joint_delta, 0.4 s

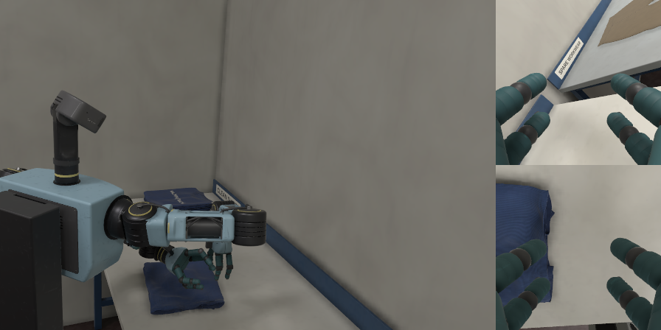R joints 106 72 -119 116 -92 76 -1, 413 -309 986, 0 0 -100, -71 -70 0, 49, tips 18 -32 131, 19 33 131, -19 33 131, -19 -33 131. L joints 61 -6 -100 91 -24 -2 136, 244 -339 1067, -14 -98 -10, -76 18 -63, 49, tips 19 33 131, 19 -33 131, -19 -33 131, -19 33 131. Torso joints 780. Base. Camera -802 -867 1750, 89 36 -27, 39 -92 9

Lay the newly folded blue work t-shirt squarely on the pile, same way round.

R501500500500500501500499t500500500i500500500m500500500r500500500 L513520518578998036456499t500500500i500500500m500500500r500500500 B500500500
